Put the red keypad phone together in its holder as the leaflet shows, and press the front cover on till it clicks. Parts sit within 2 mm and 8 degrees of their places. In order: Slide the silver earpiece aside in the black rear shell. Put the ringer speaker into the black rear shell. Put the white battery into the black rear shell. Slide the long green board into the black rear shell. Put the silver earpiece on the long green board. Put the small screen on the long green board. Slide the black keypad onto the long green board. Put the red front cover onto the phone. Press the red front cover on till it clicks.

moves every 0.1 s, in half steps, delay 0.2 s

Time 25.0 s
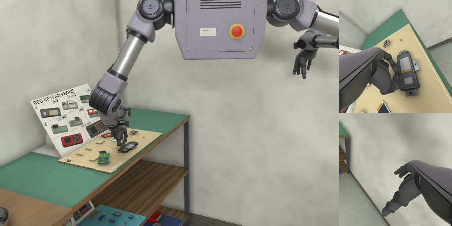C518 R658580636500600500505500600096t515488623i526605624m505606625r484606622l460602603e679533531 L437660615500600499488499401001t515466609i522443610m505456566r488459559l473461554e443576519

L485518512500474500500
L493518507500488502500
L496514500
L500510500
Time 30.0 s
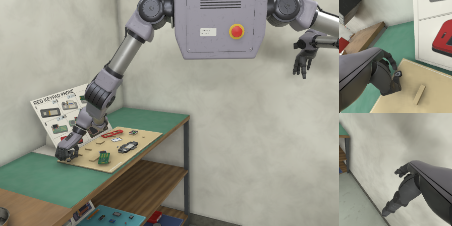C518 R658580636500600500505500600096t515488623i526605624m505606625r484606622l460602603e679533531 L382663580500600500582500558007t515469609i522438609m505457574r489460566l473462559e436575531

hold
Lt500498499i500502500
Lt500495499i499505500
Lt500495500
Li499505500
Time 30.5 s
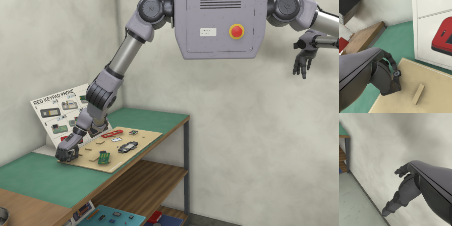C518 R658580636500600500505500600096t515488623i526605624m505606625r484606622l460602603e679533531 L382664580500600500582500558005t515468608i522439609m505457574r489460566l473462559e437575531

L500500500t501500499i500501499
Lt501498498i500503498m500500497r500500498l500500498
Lr500500497
L500496500t501496498i500504498m500500497l500500497
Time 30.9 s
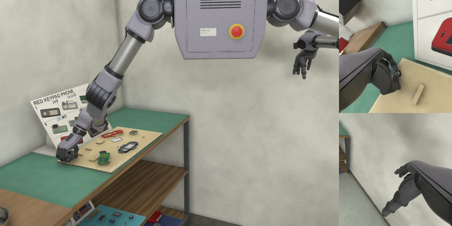C518 R658580636500600500505500600096t515488623i526605624m505606625r484606622l460602603e679533531 L382664580500600500582500558003t515467609i522442610m505457574r489460566l473462559e437575531

L502490502m500500497r500500497
L508484503500510498500m500500497r500500497l500500498
L517480508500524498500m500500497l500499498
L532480515500540500500m500500497r500499498
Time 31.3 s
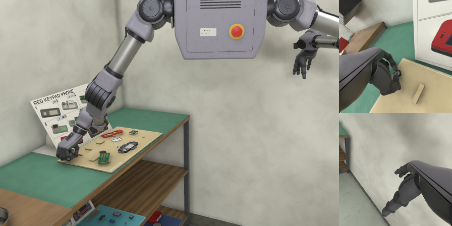C518 R658580636500600500505500600096t515488623i526605624m505606625r484606622l460602603e679533531 L382663580500600500582500557003t515467608i522442610m505456570r489460562l473462556e436575531

L549484523502556498500
L561488528502572498500
L566490532500580498500
L568494531500582496500
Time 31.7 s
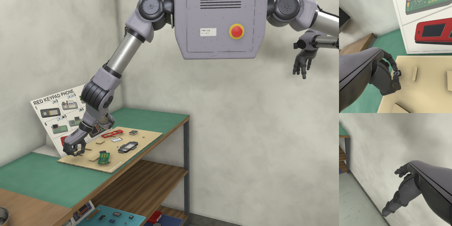C518 R658580636500600500505500600096t515488623i526605624m505606625r484606622l460602603e679533531 L391658584501600500597499524003t515467608i522442610m505456566r488459560l473461554e436572522

L570494533502584496500
L572496533502586496500
L572500535500586496500
L570500535500584498500
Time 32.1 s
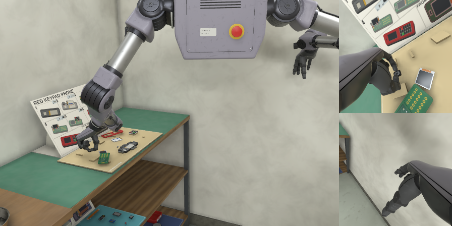C518 R658580636500600500505500600096t515488623i526605624m505606625r484606622l460602603e679533531 L406657591502600498593497463003t515467608i522442610m505456566r488459560l473461554e439571511

L570502535500586498500
L570504533498586496500
L570504535500584496500
L566506534500580498500
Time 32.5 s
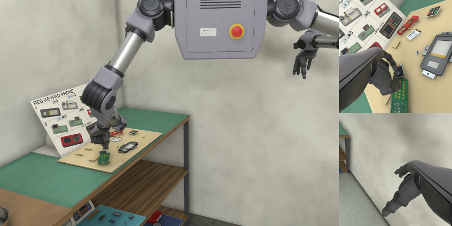C518 R658580636500600500505500600096t515488623i526605624m505606625r484606622l460602603e679533531 L421657598501600495552495414003t516467608i522442610m505456566r488459560l473461554e441570507

L561510530498576498500
L555512529500566498500
L542512522500550498500
L527514513498532498500
